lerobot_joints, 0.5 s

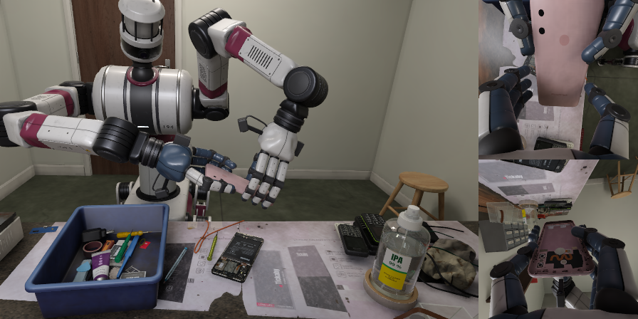R joints 124 5 94 70 -47 -33 -139, 700 253 170, 0 94 -34, -100 0 0, 72, tips 0 -43 145, 23 29 146, 0 46 147, -23 29 146. L joints 170 -7 -39 80 50 -82 -46, 700 315 153, 1 -37 -93, -100 2 -1, 88, tips 0 53 145, 23 -52 147, 0 -52 147, -23 -52 147. Torso joints 29. Camera 1277 206 431, -93 12 -35, 10 99 6
{"right_j1.pos": 123.6, "right_j2.pos": 5.0, "right_j3.pos": 93.5, "right_j4.pos": 70.5, "right_j5.pos": -46.7, "right_j6.pos": -33.1, "right_j7.pos": -139.2, "right_grip.pos": 57, "right_thumb_x.pos": 0.0, "right_thumb_y.pos": -42.8, "right_thumb_z.pos": 145.2, "right_index_x.pos": 23.0, "right_index_y.pos": 28.9, "right_index_z.pos": 145.7, "right_middle_x.pos": 0.0, "right_middle_y.pos": 46.5, "right_middle_z.pos": 146.6, "right_ring_x.pos": -23.0, "right_ring_y.pos": 28.9, "right_ring_z.pos": 145.8, "left_j1.pos": 169.6, "left_j2.pos": -6.6, "left_j3.pos": -38.8, "left_j4.pos": 80.2, "left_j5.pos": 50.4, "left_j6.pos": -82.5, "left_j7.pos": -45.6, "left_grip.pos": 69, "left_thumb_x.pos": 0.0, "left_thumb_y.pos": 53.3, "left_thumb_z.pos": 145.1, "left_index_x.pos": 23.0, "left_index_y.pos": -51.6, "left_index_z.pos": 146.9, "left_middle_x.pos": 0.0, "left_middle_y.pos": -51.9, "left_middle_z.pos": 146.8, "left_ring_x.pos": -23.0, "left_ring_y.pos": -52.0, "left_ring_z.pos": 146.7, "t1.pos": 28.8}

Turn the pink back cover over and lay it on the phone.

{"right_j1.pos": 123.6, "right_j2.pos": 5.0, "right_j3.pos": 93.6, "right_j4.pos": 70.5, "right_j5.pos": -46.7, "right_j6.pos": -33.1, "right_j7.pos": -139.2, "right_grip.pos": 45, "right_thumb_x.pos": 0.0, "right_thumb_y.pos": -34.4, "right_thumb_z.pos": 144.9, "right_index_x.pos": 23.0, "right_index_y.pos": 30.3, "right_index_z.pos": 146.2, "right_middle_x.pos": 0.0, "right_middle_y.pos": 30.3, "right_middle_z.pos": 145.8, "right_ring_x.pos": -23.0, "right_ring_y.pos": 29.1, "right_ring_z.pos": 146.0, "left_j1.pos": 169.6, "left_j2.pos": -6.6, "left_j3.pos": -38.8, "left_j4.pos": 80.2, "left_j5.pos": 50.4, "left_j6.pos": -82.5, "left_j7.pos": -45.6, "left_grip.pos": 62, "left_thumb_x.pos": 0.0, "left_thumb_y.pos": 48.8, "left_thumb_z.pos": 145.1, "left_index_x.pos": 23.0, "left_index_y.pos": -48.1, "left_index_z.pos": 146.9, "left_middle_x.pos": 0.0, "left_middle_y.pos": -47.4, "left_middle_z.pos": 146.8, "left_ring_x.pos": -23.0, "left_ring_y.pos": -47.5, "left_ring_z.pos": 146.7, "t1.pos": 28.9}
